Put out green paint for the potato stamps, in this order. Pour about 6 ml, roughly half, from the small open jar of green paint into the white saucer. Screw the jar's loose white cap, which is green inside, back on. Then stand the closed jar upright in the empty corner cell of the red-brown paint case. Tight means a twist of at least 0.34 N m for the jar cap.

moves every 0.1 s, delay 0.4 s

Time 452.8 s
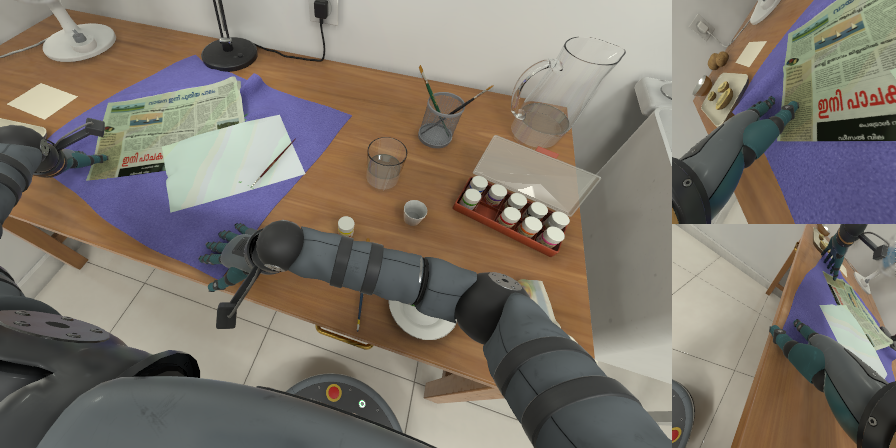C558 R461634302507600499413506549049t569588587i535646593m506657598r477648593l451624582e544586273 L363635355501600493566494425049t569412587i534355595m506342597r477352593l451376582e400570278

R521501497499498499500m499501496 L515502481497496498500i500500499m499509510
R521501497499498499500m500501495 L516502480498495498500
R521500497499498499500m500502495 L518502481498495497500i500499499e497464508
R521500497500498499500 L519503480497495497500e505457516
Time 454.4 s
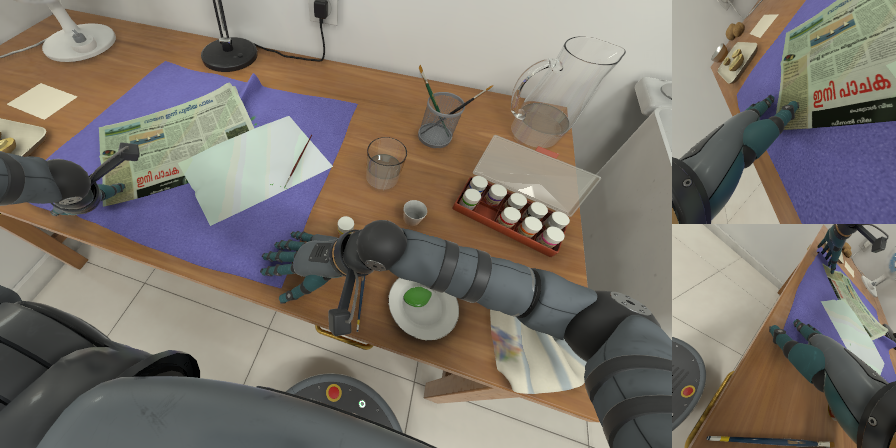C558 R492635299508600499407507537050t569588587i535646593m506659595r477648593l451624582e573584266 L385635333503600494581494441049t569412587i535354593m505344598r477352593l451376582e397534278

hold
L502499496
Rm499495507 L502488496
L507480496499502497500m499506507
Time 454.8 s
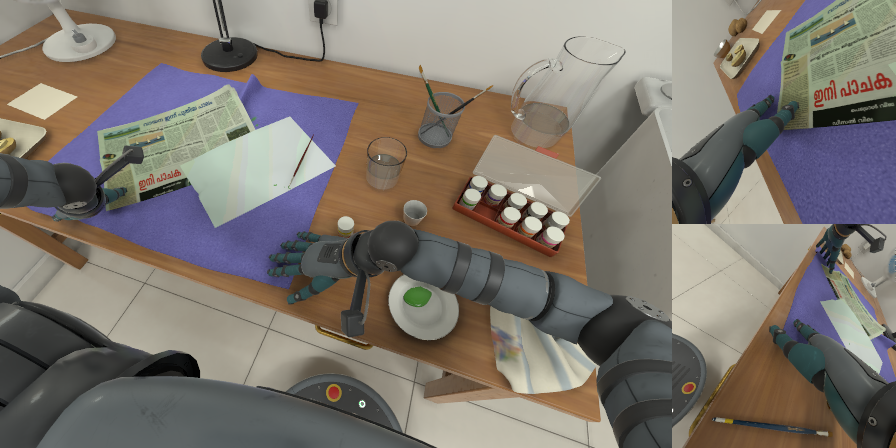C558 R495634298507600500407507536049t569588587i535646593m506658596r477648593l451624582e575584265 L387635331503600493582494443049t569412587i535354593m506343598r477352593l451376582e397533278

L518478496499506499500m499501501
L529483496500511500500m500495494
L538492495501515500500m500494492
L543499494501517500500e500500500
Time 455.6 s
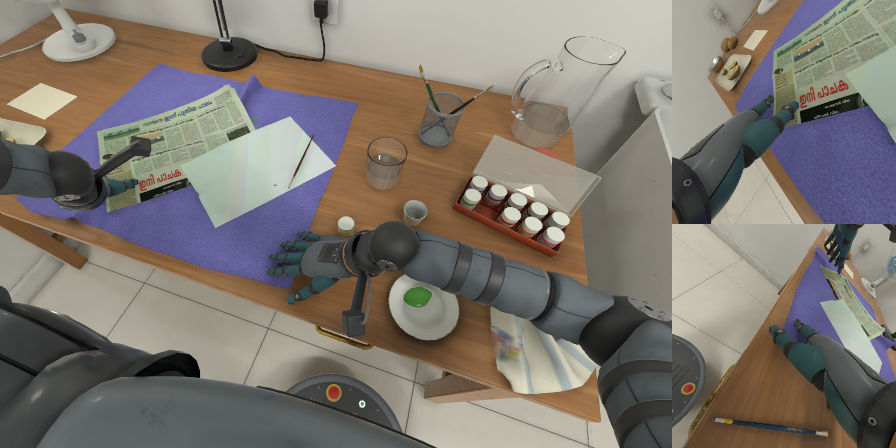C558 R495634298507600500407507536049t569588587i535646593m506657597r477648593l451624582e575584265 L399626329503600493572493431048t569412587i535354593m505345601r477352593l451376582e400523277

Rm500495506 L545502494501517500500
L541502494501516500500
L531501495501513500500
L524500496501510500500
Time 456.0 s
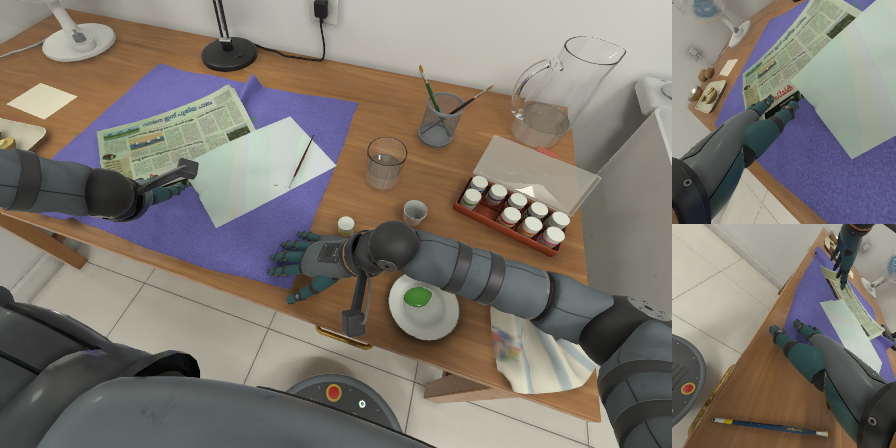C559 R495632303507600500407507537048t569588587i535646593m506657597r477648593l451624582e575581269 L418624333500600494550494414049t569412587i535354593m505343598r477352593l451376582e399524284

Rm500495507 L521500497501508500500
L521501497501508500500e491554479
L526502496501510500500e496567475
L531503495501512500500
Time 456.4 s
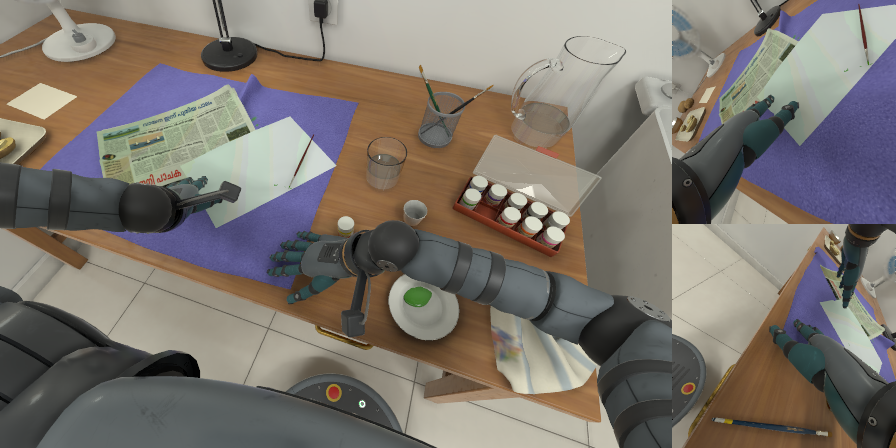C558 R495634298507600500407507536048t569588587i535646593m505657597r477648593l451624582e575584265 L435627325498600495530496405049t569412587i535354593m505343598r477352593l451376582e396537278

Rm500496506 L529505496501511500500
L522507497500508500500
L514508497500506500500
L508508498
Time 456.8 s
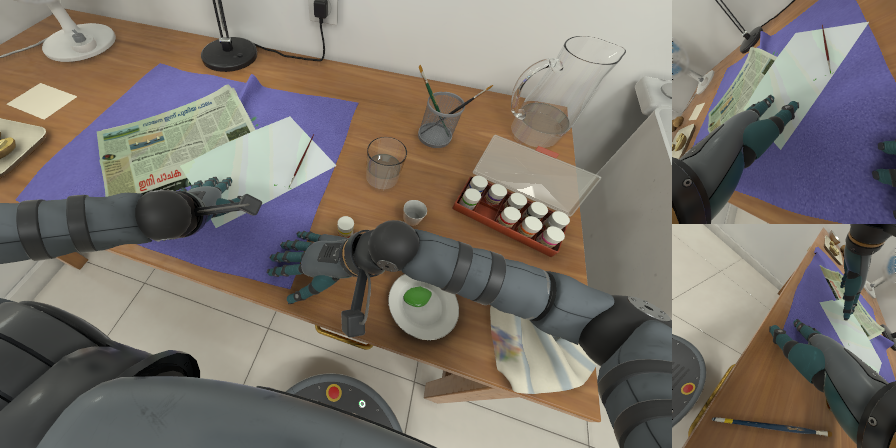C558 R495634298507600500407506536048t569588587i535646593m505657598r477648593l451624582e575584265 L445628324498600497517497401049t569412587i535354593m505343598r477352593l451376582e393559271

Rm500496505 L504509498500501500500
L501509499
L500509499
L500508499
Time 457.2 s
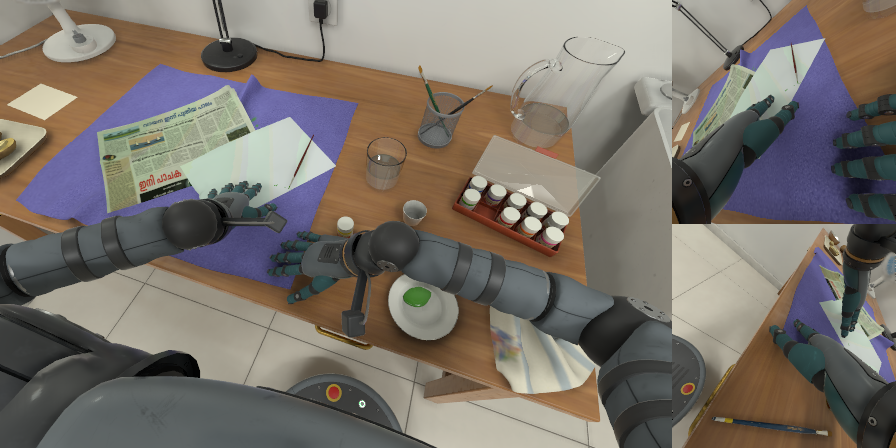C558 R495634298507600500407506536048t569588587i535646593m506657598r477648593l451624582e575584265 L455631324497600498503498400049t569412587i535354593m505343598r477352593l451376582e397573269

L501506499
L500504499m501500501
Rm500497504
L499502499m501502503
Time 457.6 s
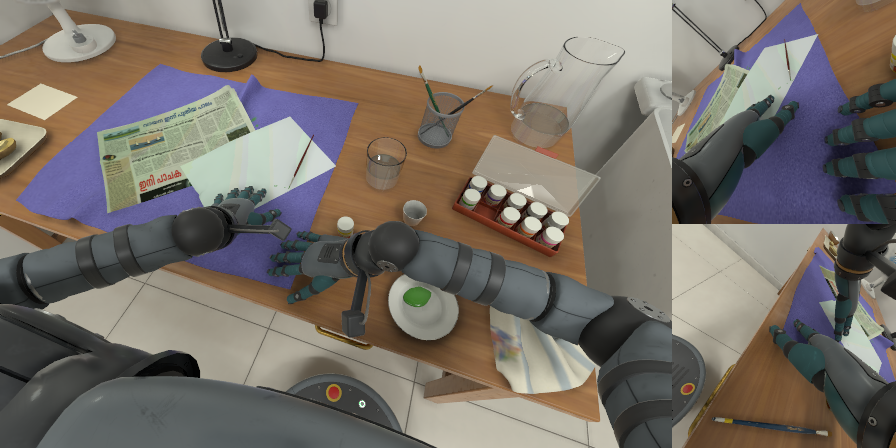C558 R495634298507600500407506536048t569588587i535646593m506657598r477648593l451624582e575584265 L456635323497600498502498400049t569412587i535354593m505343598r477352593l451376582e399576268

L495501500499501500500m500503504
L490501502
L485501504499501500500
L483501505m498503504
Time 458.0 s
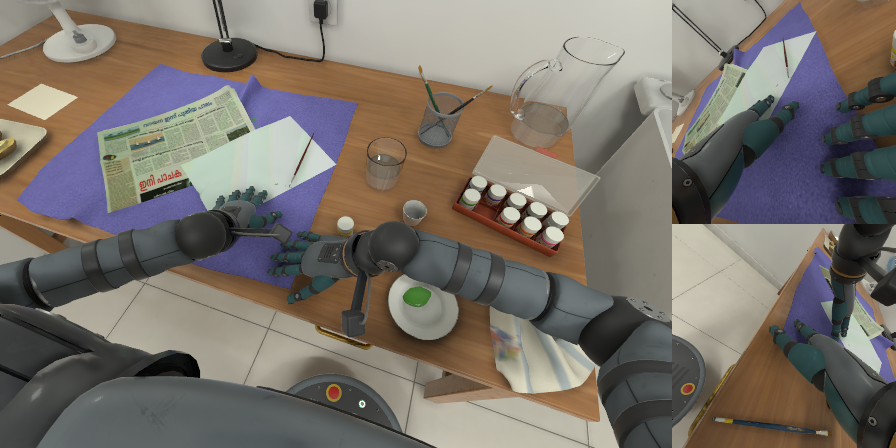C558 R495634299507600500407506536049t569588587i535646593m506657598r477648593l451624582e575584265 L456636324497600499502499400050t569412587i535354593m506341595r477352593l451376582e399577268

L480501506498501500500
L479501506498501500500m497503504
Rm501496504 L478502506499501500500m496504505
L477502506499501500500e497466511
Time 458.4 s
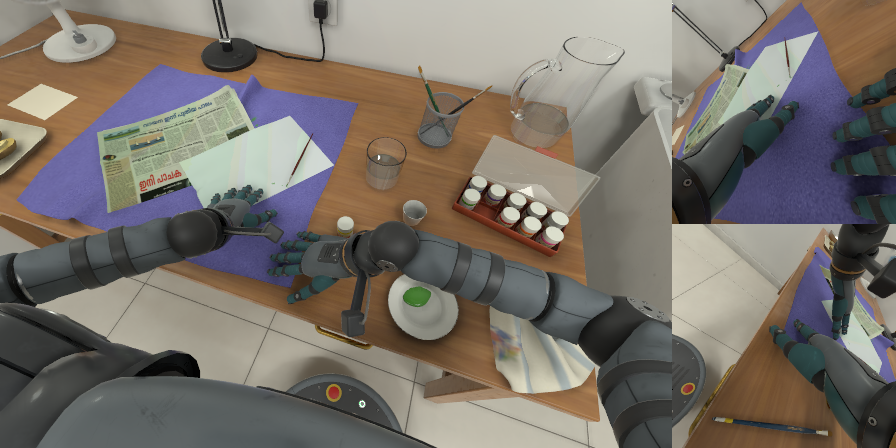C558 R495634299507600500407506536049t569588587i535646593m505657598r477648593l451624582e575584265 L452637325497600500500500400050t569412587i535354593m508342596r477352593l451376582e396572268

L477501507498500500500m494504505e500464515
Rm502495505 L478501506497500500500m493504505e503467514
L478501505497500500500m493504505
Rm502495506 L479501504m493504506
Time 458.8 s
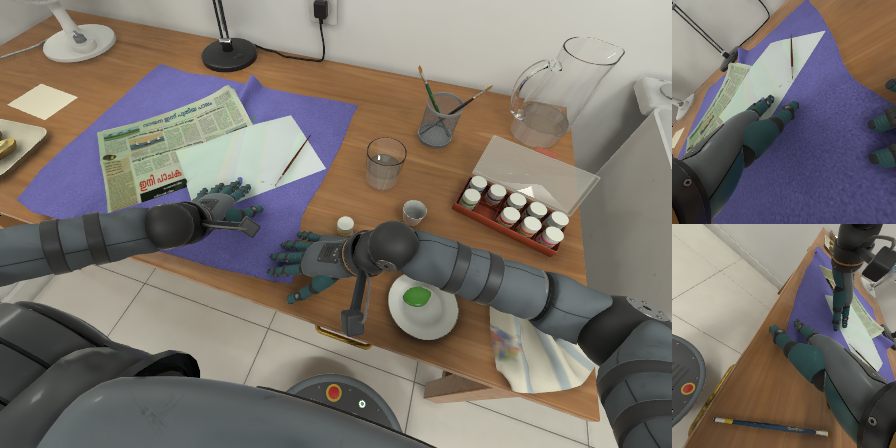C558 R495635299507600500407507536049t569588587i535646593m505657597r477648593l451624582e575584265 L444637328497600500497500400049t569412587i535354593m509342596r477352593l451376582e393560270

L482501503498499500500
L486501502m493505507
Rm502495507 L491501500
Lm494506507
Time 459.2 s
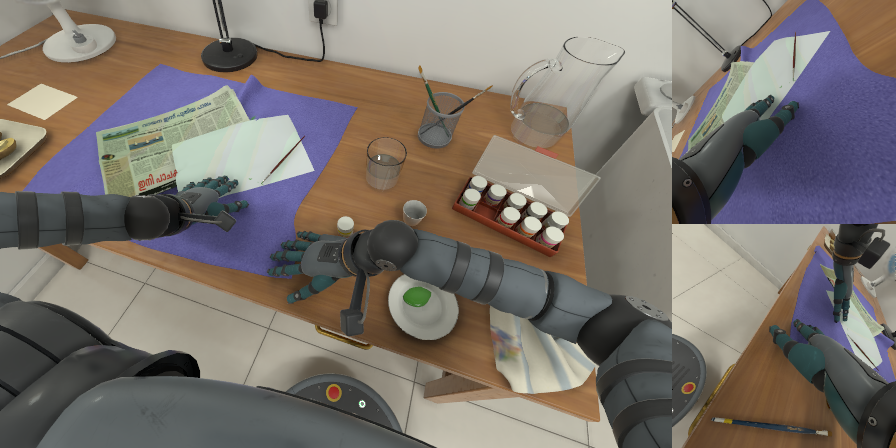C558 R495635299508600500407507536049t569588587i535646593m505657596r477648593l451624582e575584265 L436637332497600500493500400049t569412587i535354593m508342596r477352593l451376582e394546275

R500502498m503495507
hold
Lm494506507
L497501496
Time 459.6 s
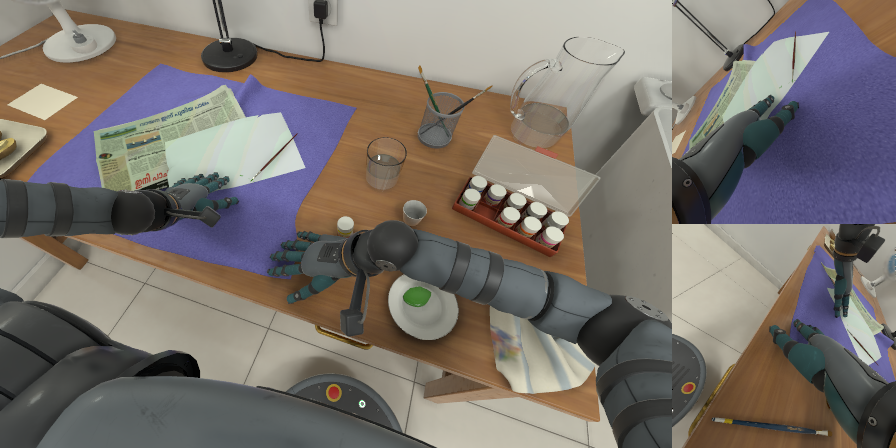C558 R495635299508600500407507537049t569588587i535646593m505657596r477648593l451624582e575584265 L431637334498600501492501400049t569412587i535354593m506342597r477352593l451376582e395542277

Lm493506507
Rm502495507
hold
L497496499
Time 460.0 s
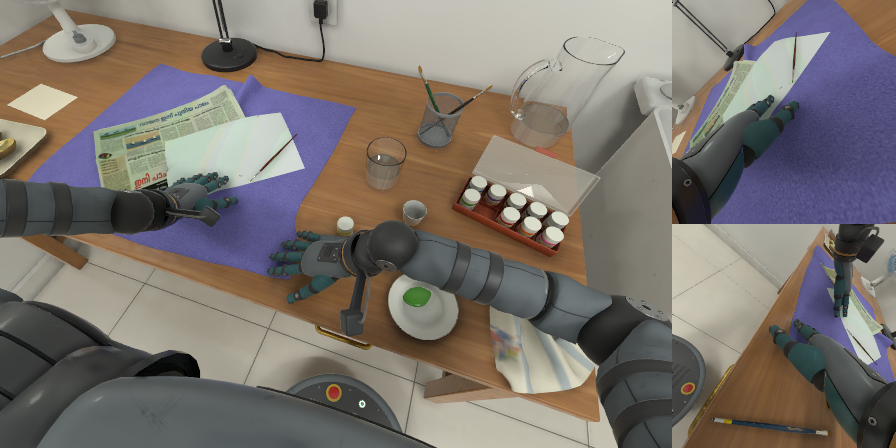C558 R495634299507600500407507537049t569588587i535646593m506657597r477648593l451624582e575584265 L431637334497600501492501400049t569412587i535354593m506343597r477352593l451376582e395542277

L498486503497495501500
Rm503494507 L501485508498492500500m497504505
L504492514500492500500m503498499e496521496
L502497515500491500500m505496495e488555479
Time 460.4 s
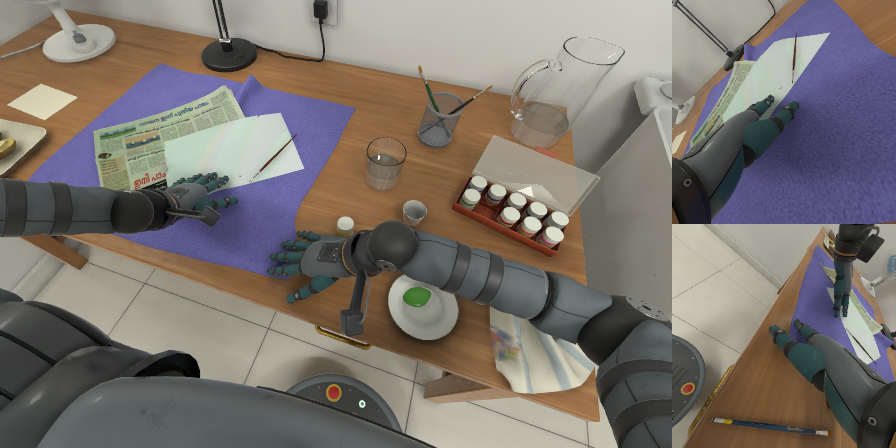C558 R495634299507600500407507537049t569588587i535646593m505657597r477648593l451624582e575584265 L431636334497600501492501400049t569412587i535354593m505343597r477352593l451376582e395541277

L498498514500490500500m505496495e494574472
Rm501495506 L500499515499489500500e507572483
L506499521500488500500e518559501
L508499525500487501500e524544515
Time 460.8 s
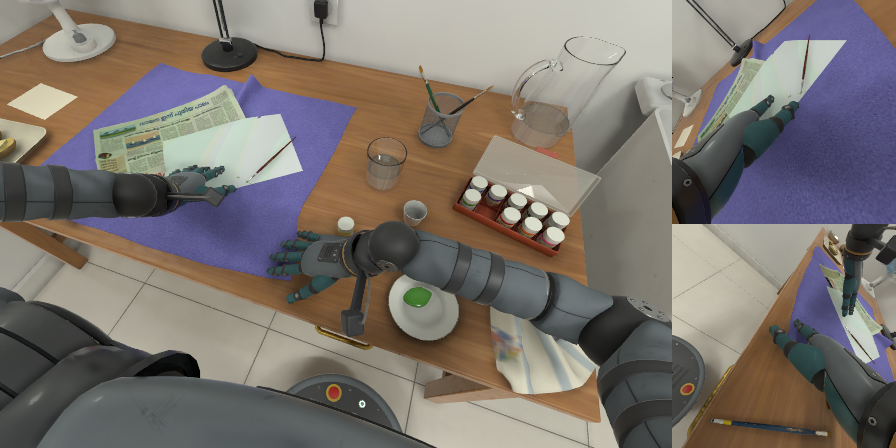C558 R495634299507600500407506537049t569588587i535646593m506657598r477648593l451624582e575584265 L432632338497600499501499400047t569412587i535354593m501347603r477352593l451376582e395542277

L506499528500485501500
L505500527501485501500
L504501521501488500500
Rm500495506 L503502515501491500500
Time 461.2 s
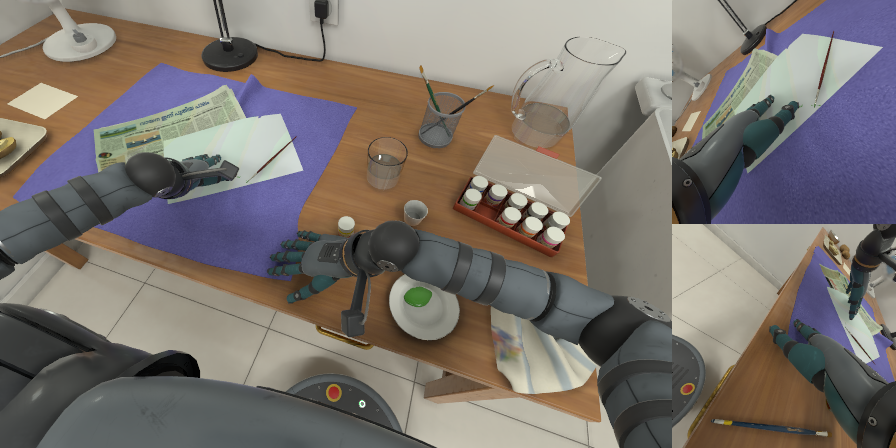C559 R495632303507600500408506538048t569588587i535646593m506657598r477648593l451624582e575582269 L433630352498600497517498402049t569412587i534354593m505343598r477352593l451376582e397569276

L502504509501495501500
L501505505501498501500
L501506501501499500500
L500505500
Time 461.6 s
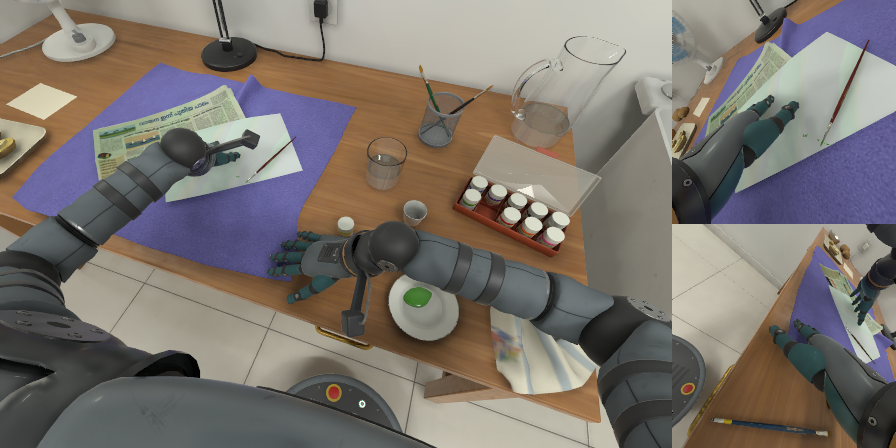C558 R495634298507600500407506536049t569588587i535646593m507657597r477648593l451624582e575584265 L434632358498600496539497408049t569412587i534354593m506343598r477352593l451376582e408583279

L500504499
hold
Rm500495507 L501502498
L499501499
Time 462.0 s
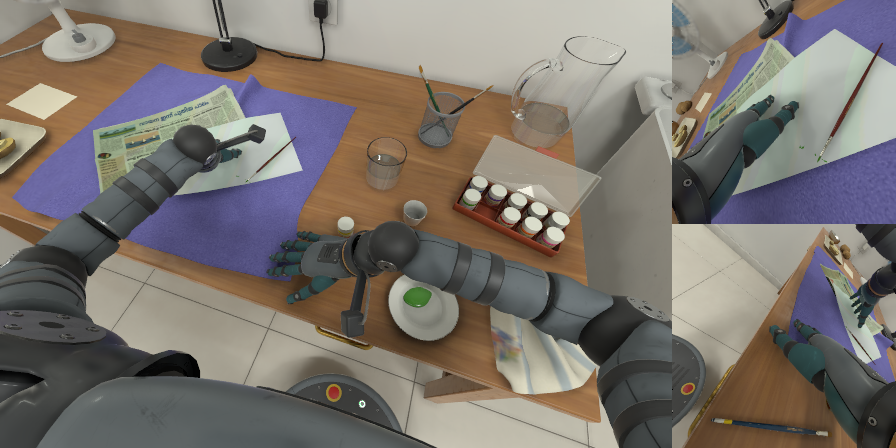C558 R495634298507600500407507536049t569588587i535646593m506657597r477648593l451624582e575584265 L435635361498600497544498410049t569412587i534354593m506343598r477352593l451376582e412586281

L496500501
L492500502
L490500503m500502503
Rm500496505 L488500503
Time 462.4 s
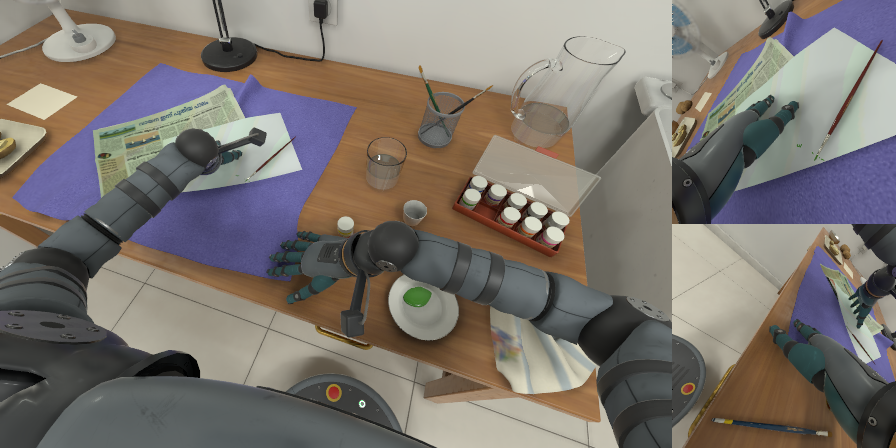C558 R495634298507600500407507536049t569588587i535646593m506657597r477648593l451624582e575584265 L435636361497600498544499410049t569412587i534354593m506342596r477352593l451376582e412586281

L487500503
L487501503m498503504
L488501503
Rm500497503 L489500503
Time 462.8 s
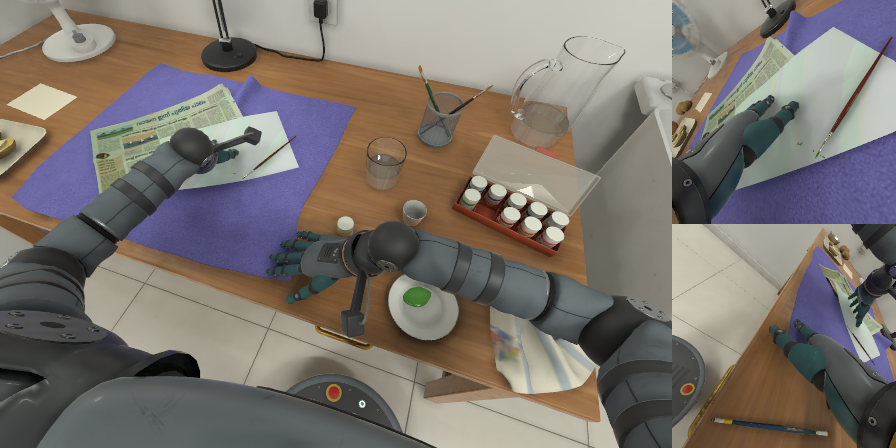C558 R494634298507600501407506536048t569588587i535646593m506656599r477648593l451624582e575584265 L432636362497600498544499410050t569412587i534354593m507342596r477352593l451376582e411585281

L490501503
L492501502m497503504
Rm500498502
Rm500498501
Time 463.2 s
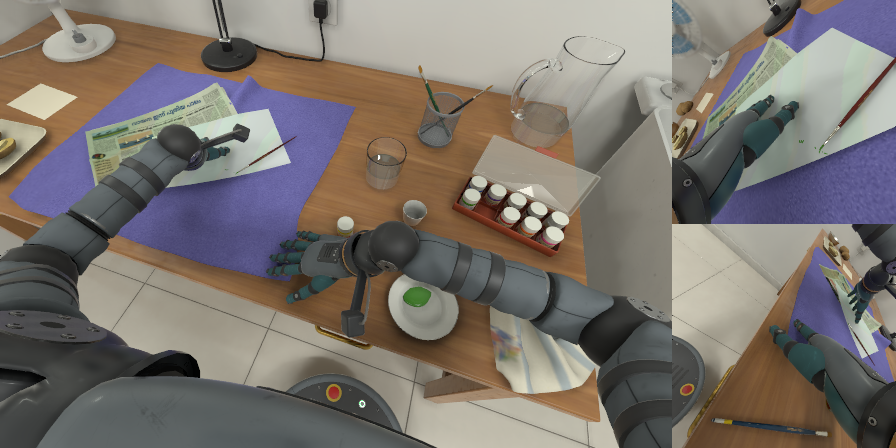C558 R494634299507600501407506536048t569588587i535646593m506656599r477648593l451624582e575584265 L426636364497600498543499410049t569412587i534354593m507342596r477352593l451376582e410584281

Rm500498501 Lm497503504
Rm500499499
Rm500500498 L499501498
R502503498m500501496 L496501499m497503504
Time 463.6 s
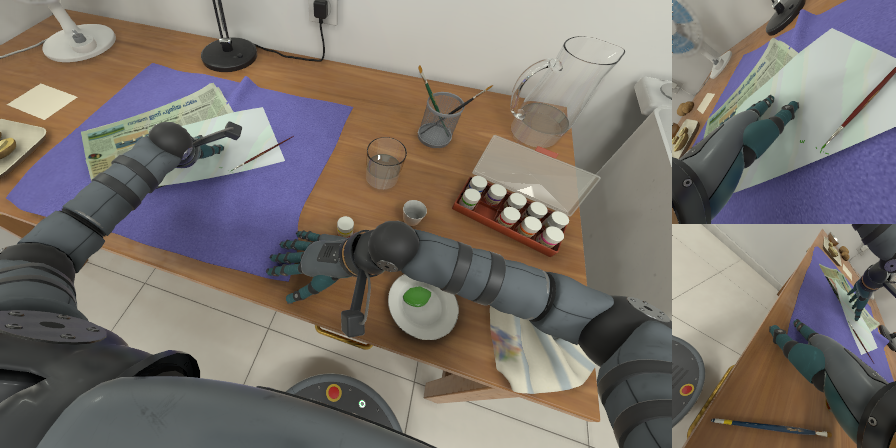C558 R494634299506600501407506536048t569588587i535646593m506655600r477648593l451624582e575584265 L423636366497600498543500410049t569412587i534354593m507343597r477352593l451376582e410583281

R502503498m500502495 L492500500m496503504
R502502498m500501496 L489500501
R502500497m500500499 L489501501
R502500497m500499502 L488501501
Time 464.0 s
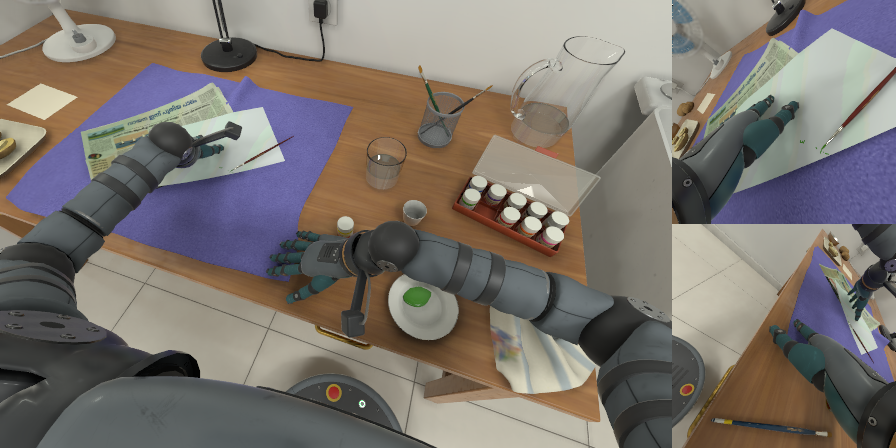C558 R494634299506600501407506536048t569588587i535646593m506656599r477648593l451624582e575584265 L423636366497600499543500410049t569412587i534354593m506343597r477352593l451376582e409583281

R502500498m501499503 L487501502m498503504
R502500498m501498505 L486501502
R502500498m501497505 L487500502
R503500498m501496506 L488500501m499504504
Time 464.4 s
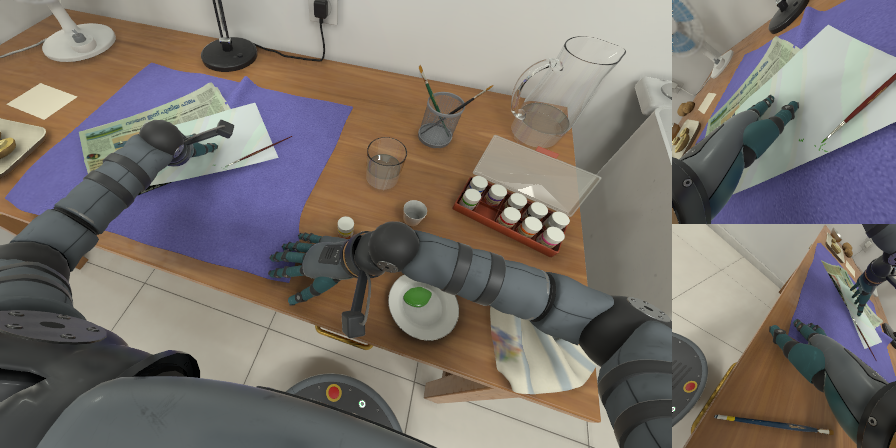C558 R495635298508600500407508536050t569588587i535646593m505659593r477648593l451624582e575584265 L419636367497600498543500410049t569412587i534354593m505343597r477352593l451376582e409582281

R503501498m501496506 L489501501
R502501497m501495507 L490501500
L493501500
Rm501494507 Lm498502503
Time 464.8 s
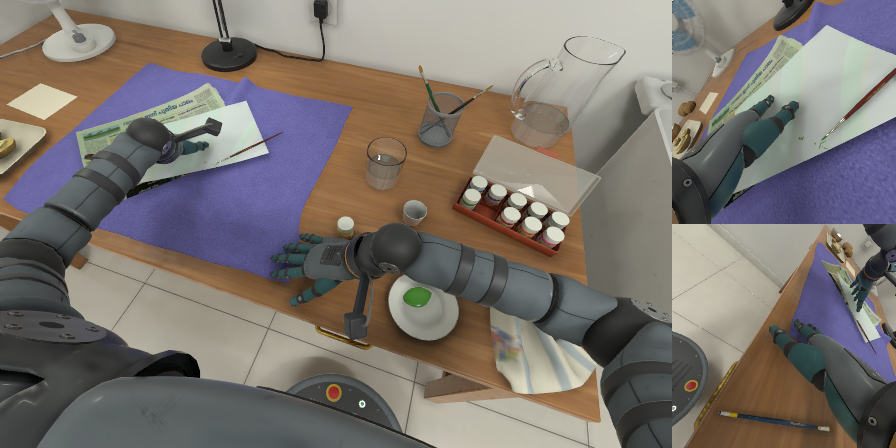C558 R496635297508600500407508536050t569588587i535646593m505660594r477648593l451624582e576584264 L413636368497600498543500410049t569412587i534354593m505343598r477352593l451376582e408581281

Rm501494507
Rm501494508 L500502498m498501503
hold
Rm501494508
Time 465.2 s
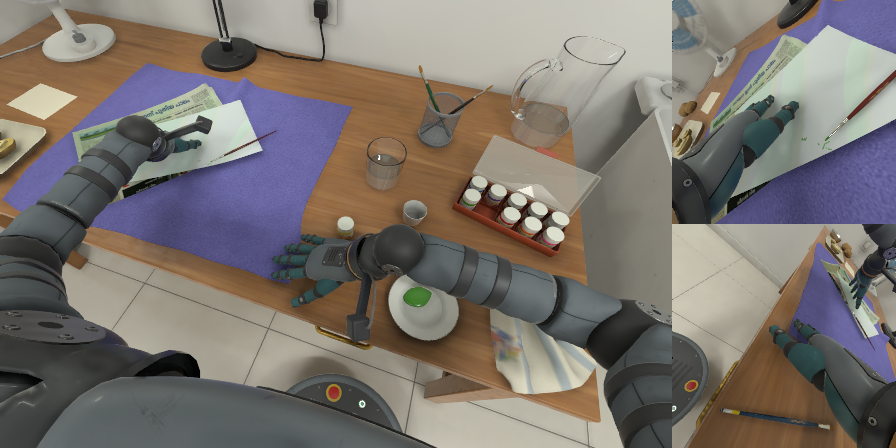C558 R497635297508600500407507536050t569588587i535646593m506659595r477648593l451624582e577584264 L409636370497600498543500410048t569412587i534354593m506344598r477352593l451376582e408580282

L501501498m498502503
Rm501494508
hold
Rm501493508
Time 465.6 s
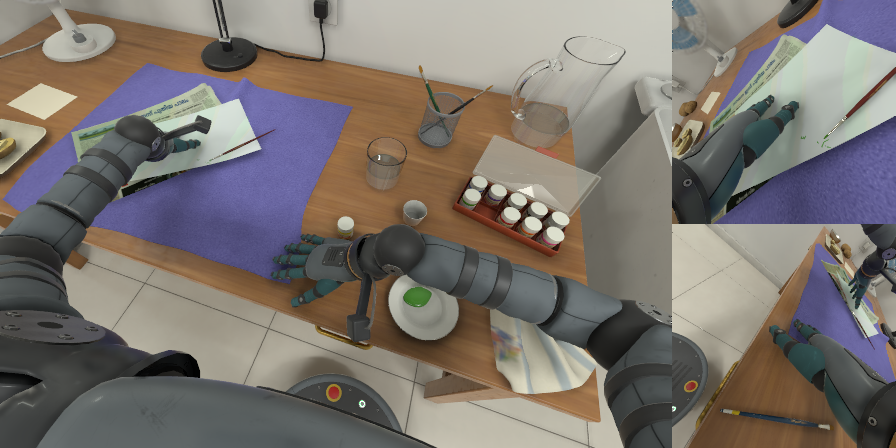C558 R497634297507600500407507536049t569588587i535646593m506658596r477648593l451624582e577584264 L408636370497600499543500410049t569412587i534354593m506343598r477352593l451376582e408580282

hold
L500501498
R503502498 L498501499498499499500m499502502
L494501499
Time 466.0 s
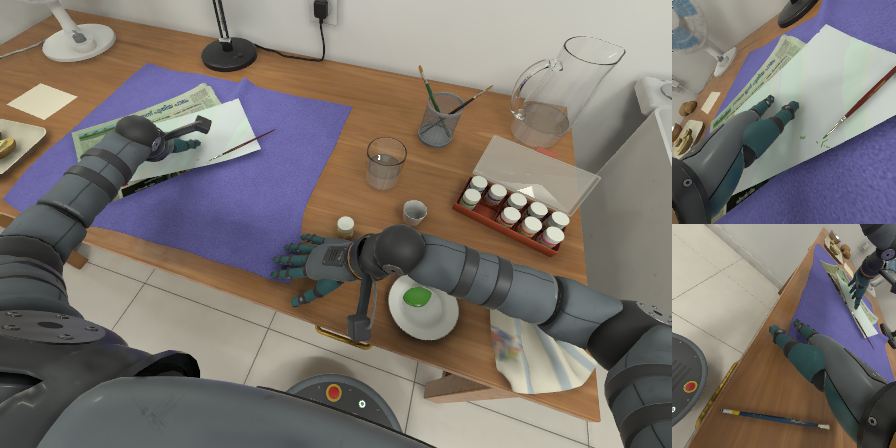C558 R497634297507600500407506536049t569588587i535646593m506658597r477648593l451624582e577584264 L408636370497600498543500410049t569412587i534354593m505343598r477352593l451376582e408580282

R503502498m501494508 L492501499
R504502498 L489502500498498499500
R504502497 L487502500498497499500m497501500
R504502498m501493509 L487502500m497501499
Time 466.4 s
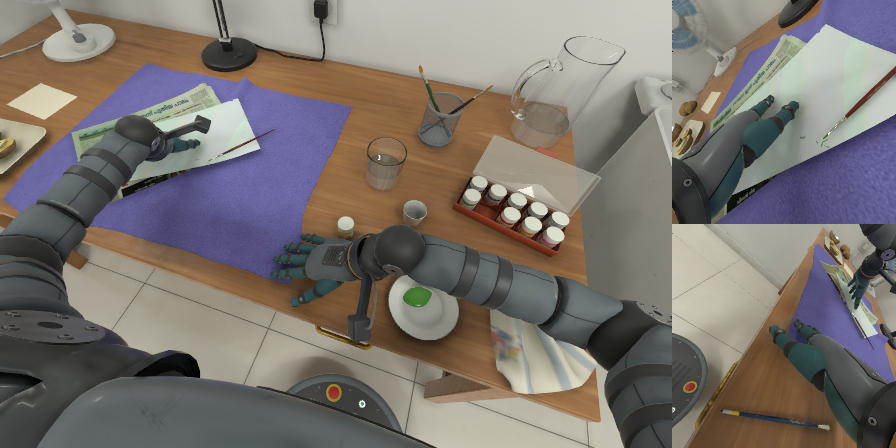C558 R497634297507600500407506536049t569588587i535646593m506657597r477648593l451624582e577584264 L408636370497600498544500410049t569412587i534354593m505343598r477352593l451376582e408580282

R504502498 L487502500498498500500m496500499
R504502498 L487502500498497499500m496500498
R504502497m501493508 L488502500m496499497
R504502497 L488502499498498499500m496498496
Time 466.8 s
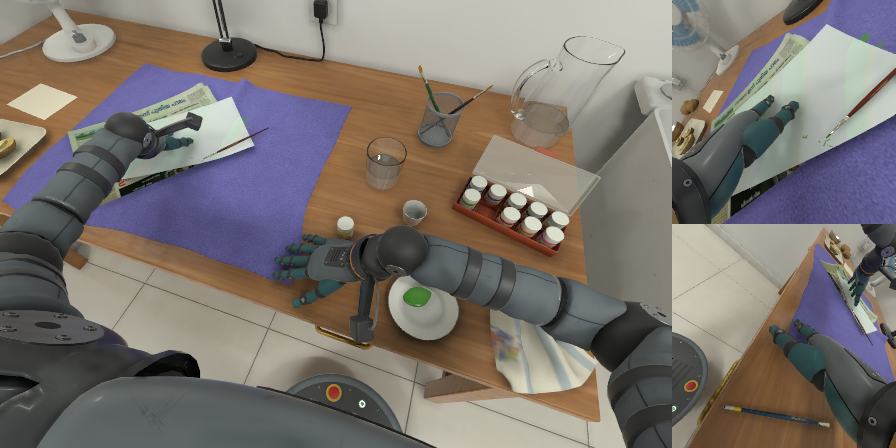C558 R497634297507600500407507536049t569588587i535646593m506658597r477648593l451624582e578584263 L403635371497600498545500411048t569412587i534354593m507344600r477352593l451376582e408580283

L490502499m496498495
R503503498 L492501500499498499500m496498494
Rm500493508 L496501499m497497494
L500500498499499500500m499498495
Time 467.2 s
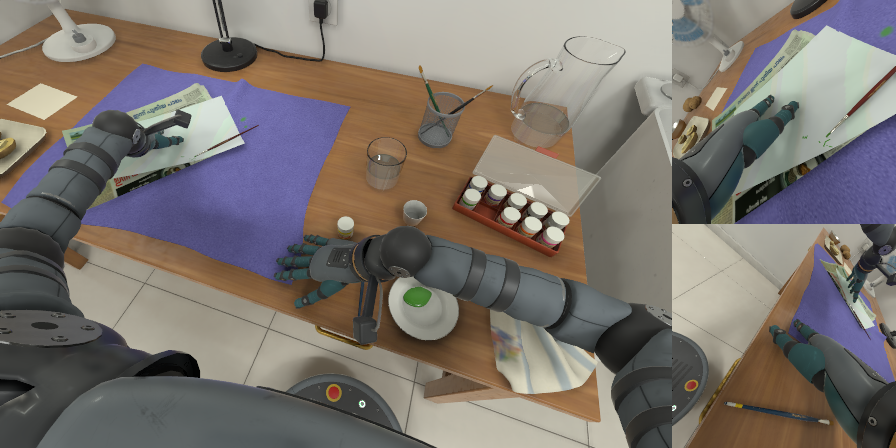C558 R498634296507600500407506536049t569588587i535646593m506657598r477648593l451624582e579584263 L398635372497600498547500412049t569412587i534354593m506344599r477352593l451376582e409579284

Lm501499499
R503502498 Lm503502505
Lm503503506
L501499499i499501501
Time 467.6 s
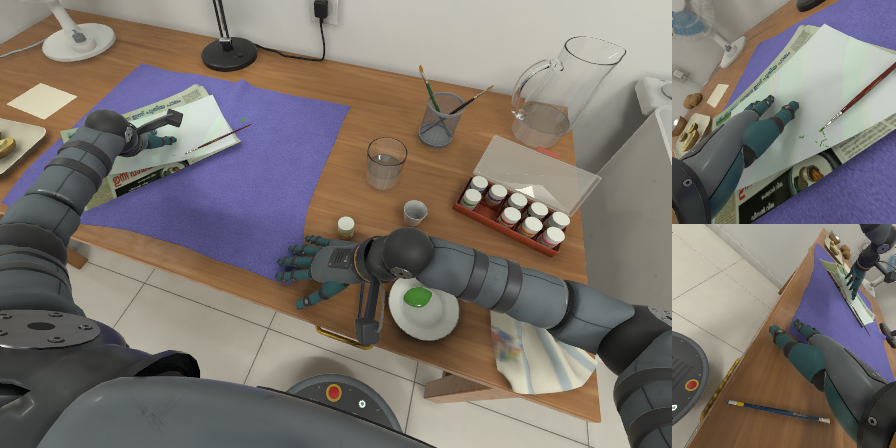C559 R498632301507600500407506537049t569588587i535646593m506657597r477648593l451624582e578581266 L395634378498600497547499412050t569412587i535354593m503341593r477352593l451376582e409576291

Lm501503504
Rm500494508 Lm501503504
Lm501503504
Li500499499m501503504
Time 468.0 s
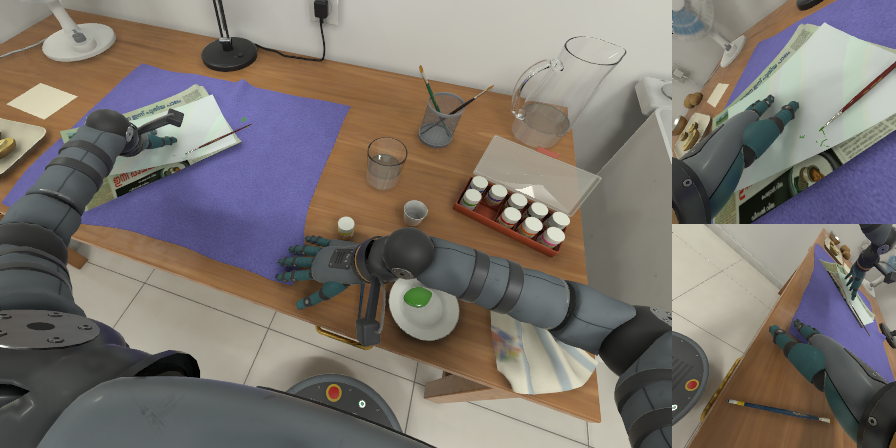C559 R499632301507600500407506537048t569588587i535646593m506657598r477648593l451624582e579581266 L395634378498600497548498412050t569412587i535353593m505340594r477352593l451376582e409576291

Lm501503504
Rm500494507 Lm501503505
hold
R501499499m500494506 Lm502504505
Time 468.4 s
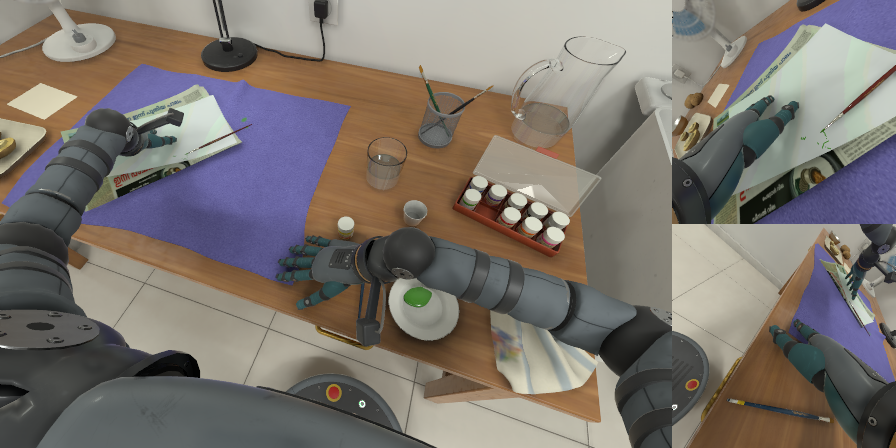C558 R499634296507600500407506536049t569588587i535646593m506657598r477648593l451624582e580583262 L394636372497600497549499413049t569412587i534355594m505342596r477352593l451376582e410579285

R500490499
R498479501499501498500
R494468505499502499500m501501500
R491466510498505498500m500505495e488481521
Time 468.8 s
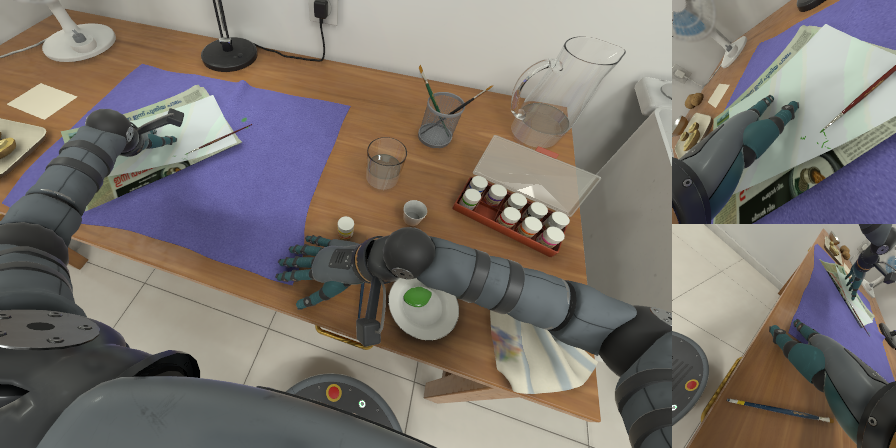C558 R499634296507600501407506536048t569588587i535646593m506657598r477648593l451624582e579584262 L394636373497600498549499413049t569412587i534353592m505342597r477352593l451376582e409579285

R490477517497510496500m500505494 Lm502502502
R490488524496515496500 Lm502502501
R490494528496517496500 Lm502502501
R491496529496517495500 Lm502502500
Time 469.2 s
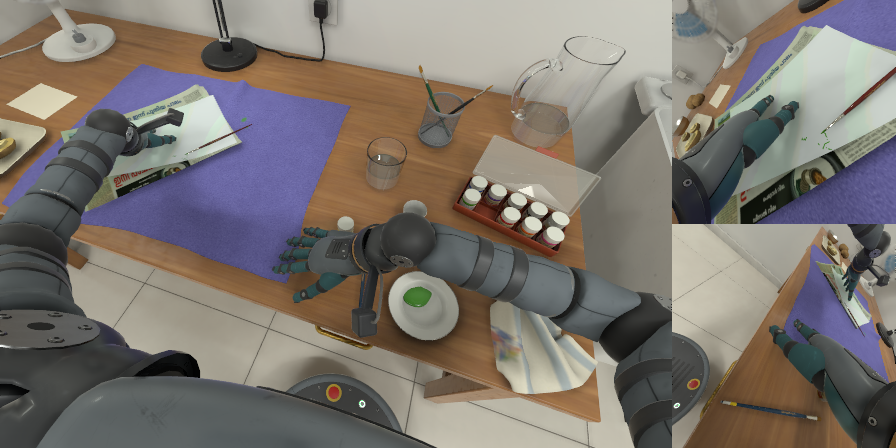C558 R498626297509600499408508538046t569588587i535646593m506652604r477648593l451624582e578580266 L394636373497600498549500413049t569412587i534353593m505344599r477352593l451376582e409579285

R491497528496517495500 Lm502501499
R491497527496517495500e471487514 Lm502501499
R491497527496517495500e470479515 Lm501501501
R492498527497517495500e469475514 Lm501503504
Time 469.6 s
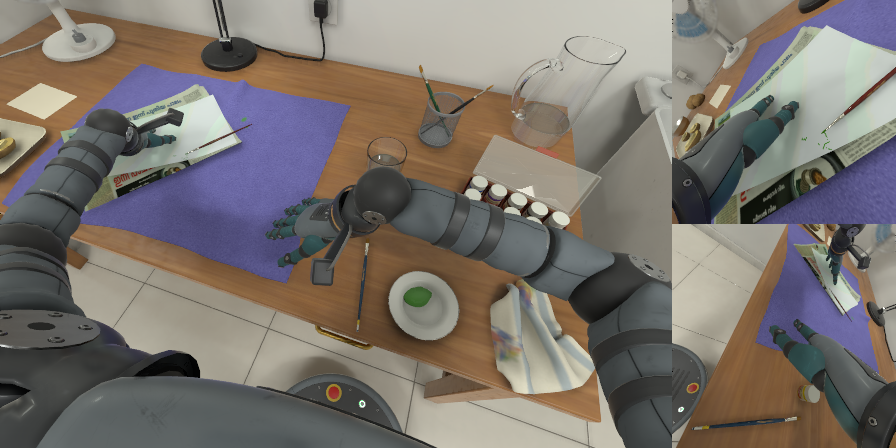C558 R494619307514599491418516555048t569588587i535646593m506655601r477648593l451624582e569574274 L394635373497600498549500413049t569412587i534353593m506344599r477352593l451376582e409578285

R492499525497516496500e469478510
R493500521498513497500e470489505 Lm500503505
R495502516499510497500e474496501
R497506511499508498500
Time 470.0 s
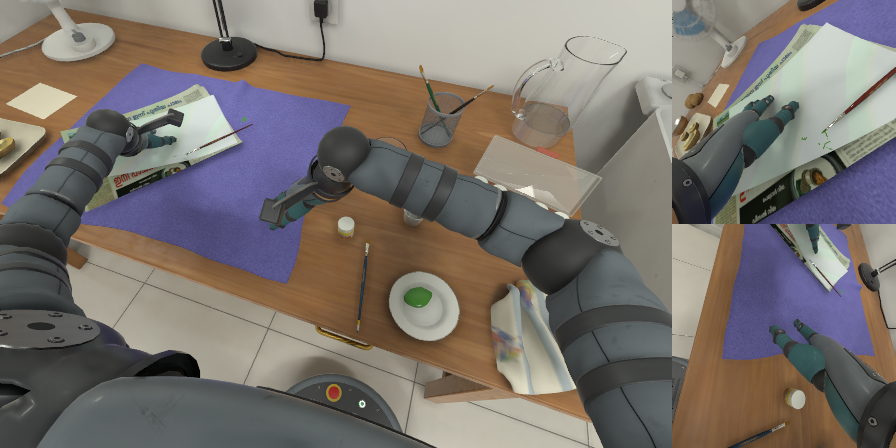C559 R490615324518596479438528573048t569588587i535646593m506655601r477648593l451624582e556566285 L395634378497600497548499412049t569412587i534353592m506342595r477352593l451376582e409576291

R499508507499505499500
R500511503500503499500 Lm501503505
R500512500
R500512499 Lm500503505
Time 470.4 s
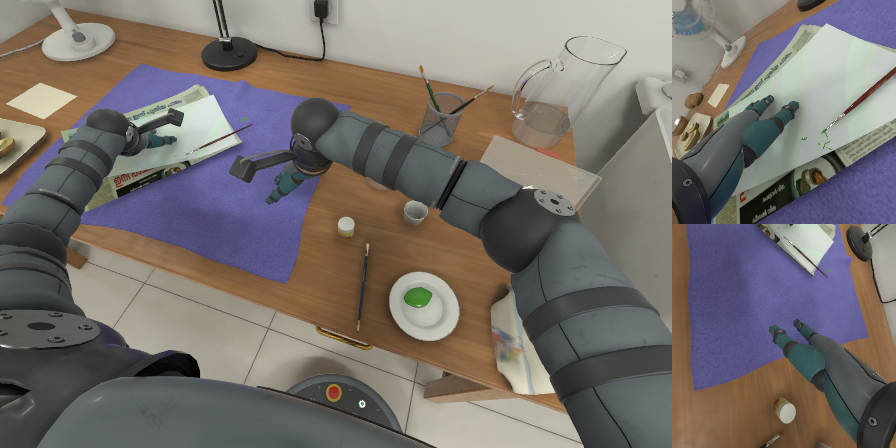C559 R487616334518594470456534583048t569588587i535646593m506655601r477648593l451624582e543560288 L395634378497600497548499412049t569412587i534353592m506342596r477352593l451376582e409576290

R500512499
R501511499
R501507498
R502506498499500500500m500501498
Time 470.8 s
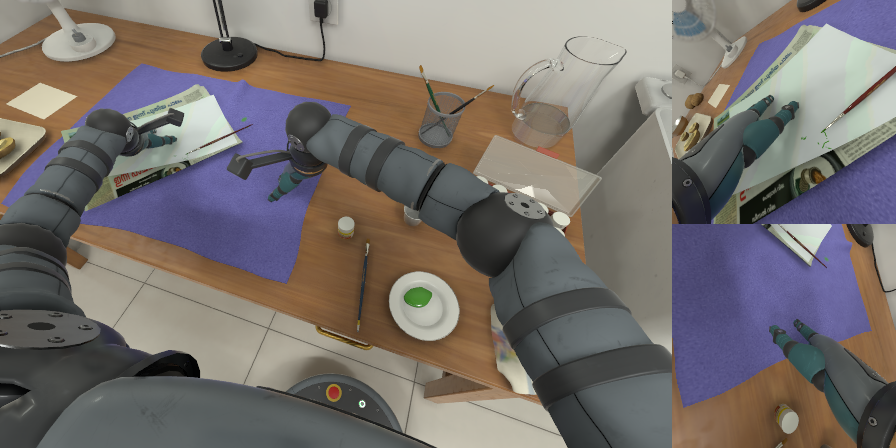C559 R486620336518593468461536585048t569588587i535646593m506655601r477648593l451624582e538561287 L395634378497600498548499412049t569412587i534353592m506342597r477352593l451376582e409576291

hold
R503504497 Lm500504505
R506503495497501499500 L501501498
R508503494497502499500
